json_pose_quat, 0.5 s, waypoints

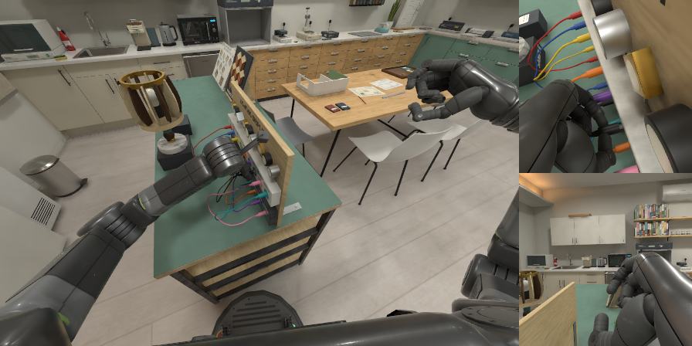R 387 -331 452, 38 79 -48, 79 0 62, 15, tips 17 26 107, 17 68 108, 6 44 74, -10 40 66, -22 39 60. L 470 -9 166, 4 -37 -93, -94 -33 9, 0, tips 15 -36 106, 18 -56 108, 7 -46 62, -11 -43 56, -22 -42 51. Base. Head -6 47. Camera 71 -7 605, 68 -7 -73, -10 -100 0
{"right": {"position": [0.387, -0.331, 0.452], "rotation": [0.084, -0.501, -0.700, -0.501], "gripper": 0.015, "thumb": [0.017, 0.026, 0.107], "index": [0.017, 0.068, 0.108], "middle": [0.006, 0.044, 0.074], "ring": [-0.010, 0.040, 0.066], "little": [-0.022, 0.039, 0.060]}, "left": {"position": [0.470, -0.009, 0.166], "rotation": [0.143, 0.805, -0.562, 0.126], "gripper": 0.000, "thumb": [0.015, -0.036, 0.106], "index": [0.018, -0.056, 0.108], "middle": [0.007, -0.046, 0.062], "ring": [-0.011, -0.043, 0.056], "little": [-0.022, -0.042, 0.051]}, "base": [0.000, 0.000, 0.000], "head": [-0.098, 0.820]}

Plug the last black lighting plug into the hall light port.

{"right": {"position": [0.387, -0.331, 0.451], "rotation": [0.084, -0.501, -0.700, -0.502], "index": [0.017, 0.069, 0.107], "middle": [0.006, 0.044, 0.073], "little": [-0.021, 0.039, 0.060]}, "left": {"position": [0.470, -0.024, 0.169], "rotation": [0.144, 0.807, -0.557, 0.130], "thumb": [0.021, -0.060, 0.089], "index": [0.024, -0.032, 0.090], "ring": [-0.011, -0.044, 0.056], "little": [-0.021, -0.042, 0.051]}}
